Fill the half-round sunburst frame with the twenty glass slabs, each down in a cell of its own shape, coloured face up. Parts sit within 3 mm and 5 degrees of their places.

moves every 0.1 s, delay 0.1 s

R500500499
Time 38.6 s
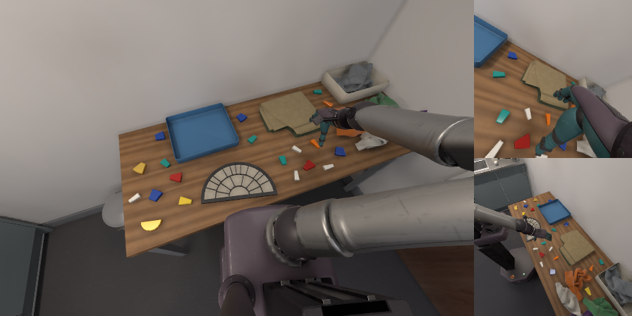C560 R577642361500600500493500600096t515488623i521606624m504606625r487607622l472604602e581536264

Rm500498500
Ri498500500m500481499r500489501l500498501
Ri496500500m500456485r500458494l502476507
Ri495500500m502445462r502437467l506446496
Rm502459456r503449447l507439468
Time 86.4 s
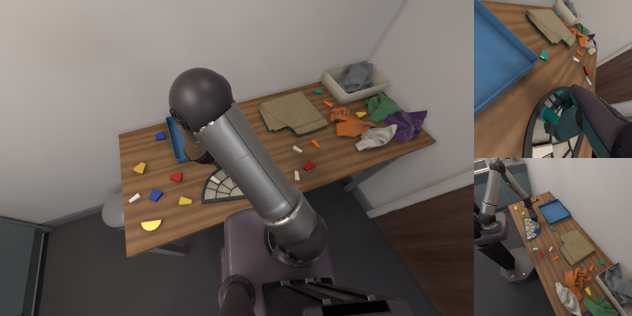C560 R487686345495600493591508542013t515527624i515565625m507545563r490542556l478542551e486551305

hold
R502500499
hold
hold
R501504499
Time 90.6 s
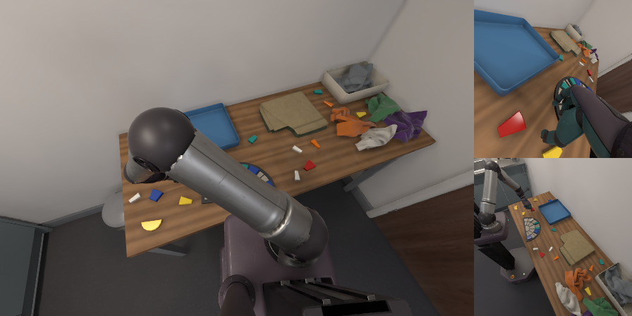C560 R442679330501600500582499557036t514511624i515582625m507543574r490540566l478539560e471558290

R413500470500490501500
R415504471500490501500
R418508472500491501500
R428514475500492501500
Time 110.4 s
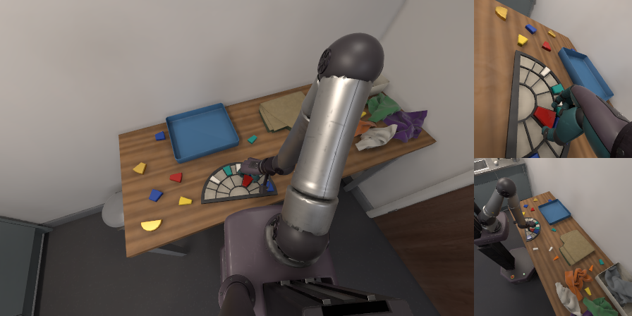C560 R512687332499600500410499544028t515517624i515576625m506544574r490540566l479539559e550550326

R541477535500502500500
R553482542500503500500
R562488546500503499500
R568493547500503499500
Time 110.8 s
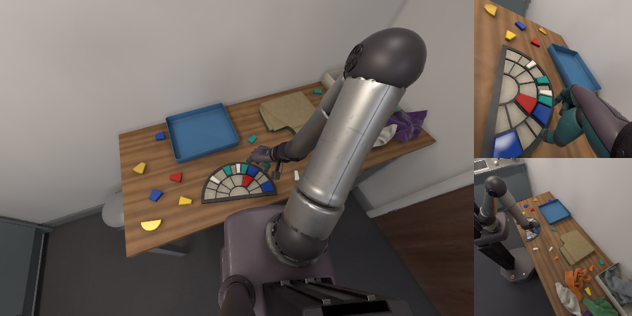C560 R525680344499600501411499546036t515512624i515582625m506544574r490540566l479539559e557544317

R572496546499503499500
R574498544499504499500
R575500542
R573504540500503500500
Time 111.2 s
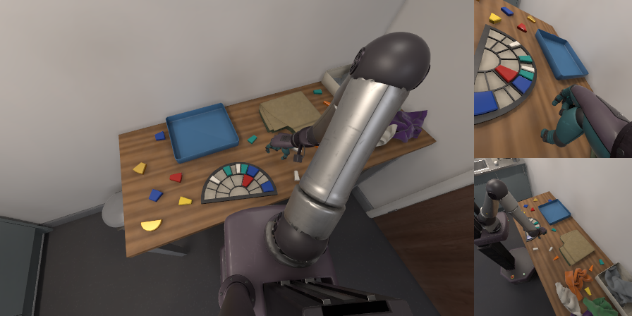C560 R547679359500600500413500550036t515512624i515582625m506544574r490540566l479539559e560545317

R569509537500503500500
R560514531500503500500e525530518
R549518525500503499500
R535520517
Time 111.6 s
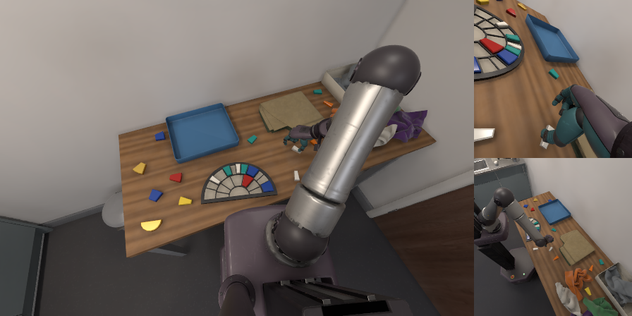C560 R567682370499600500415500552036t515512624i515582625m506544574r490540566l479539559e566553323

R523519511
R513513506501501500500
hold
hold
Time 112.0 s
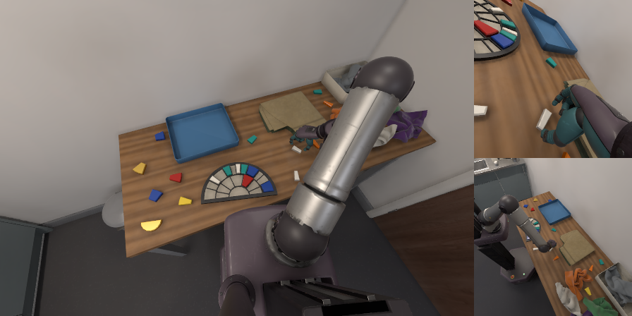C560 R575688374500600500416500554036t515512624i515582625m506544574r490540566l479539559e571561327

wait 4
R499499499
R498499499
hold
hold
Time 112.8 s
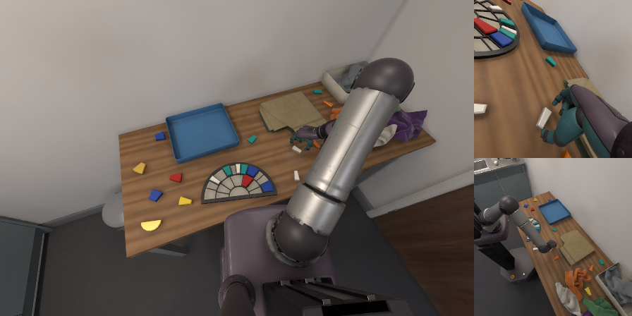C560 R575688374500600500416500554036t515512624i515582625m506544574r490540566l479539559e572561327

hold
hold
R500505499
R500510499
R500515499
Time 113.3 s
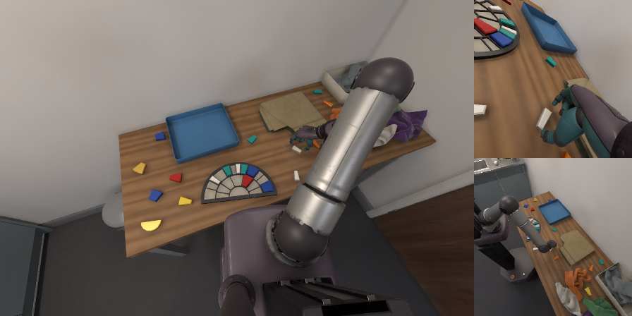C560 R575688374500600500416500554036t515512624i515582625m506544574r490540566l479539559e572562327

R500515499t500502500i500499500
R500513499t500501500i500498500
R500509499t500506500i500495500
Ri500495500
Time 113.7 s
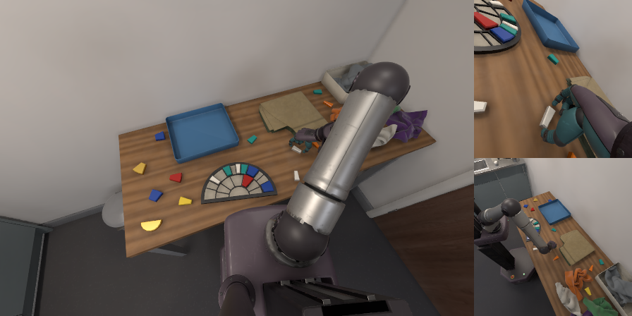C560 R575693374500600500416500554034t515513624i515581625m506544574r490540566l479539559e573565329

Ri500495500
Rt500504500i500495500
Rt500503500i500496500
Rt501508499i501491499m500500498r500500498l500500498
Rt501514498i502486498m500500497r500500497
Rm500500497l501500497
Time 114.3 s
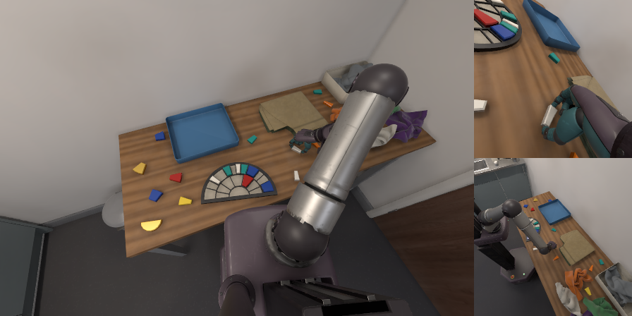C560 R575694374500600500416500554027t515517624i515576626m506544574r490540565l479539559e574566329

Rt501515497i502485497m500500497r500500497
R499499499i501485497m500500497r500500497l501501497
R499496499m500500497r500500497
R499490499m500500497r500500497l500500498
